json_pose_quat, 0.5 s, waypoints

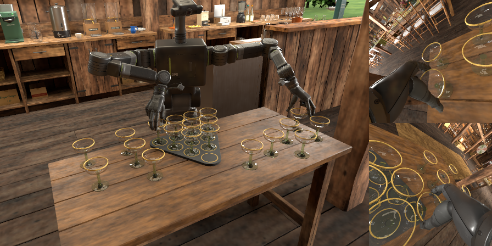R 409 -147 853, 0 -4 -100, 92 -39 1, 79, tips 14 0 125, 23 94 126, 6 94 126, -10 43 56, -22 42 51. L 348 598 842, 0 0 -100, -69 -72 0, 96, tips 15 12 123, 24 -106 124, 6 -106 125, -10 -40 66, -22 -39 60. Base. Camera 1598 -119 1423, -90 8 -43, 9 100 -2
{"right": {"position": [0.409, -0.147, 0.853], "rotation": [0.017, 0.834, 0.552, -0.012], "gripper": 0.079, "thumb": [0.014, 0.000, 0.125], "index": [0.023, 0.094, 0.126], "middle": [0.006, 0.094, 0.126], "ring": [-0.010, 0.043, 0.056], "little": [-0.022, 0.042, 0.051]}, "left": {"position": [0.348, 0.598, 0.842], "rotation": [0.000, 0.928, -0.371, -0.001], "gripper": 0.096, "thumb": [0.015, 0.012, 0.123], "index": [0.024, -0.106, 0.124], "middle": [0.006, -0.106, 0.125], "ring": [-0.010, -0.040, 0.066], "little": [-0.022, -0.039, 0.060]}, "base": [0.000, 0.000, 0.000]}

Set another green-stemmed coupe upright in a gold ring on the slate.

{"right": {"position": [0.408, -0.147, 0.852], "rotation": [0.016, 0.832, 0.554, -0.011], "gripper": 0.085, "thumb": [0.014, -0.004, 0.126], "index": [0.024, 0.098, 0.127], "middle": [0.006, 0.097, 0.126], "little": [-0.021, 0.041, 0.051]}, "left": {"gripper": 0.066, "thumb": [0.015, -0.017, 0.127], "index": [0.023, -0.090, 0.128], "middle": [0.006, -0.089, 0.126], "ring": [-0.010, -0.040, 0.064], "little": [-0.021, -0.039, 0.058]}}
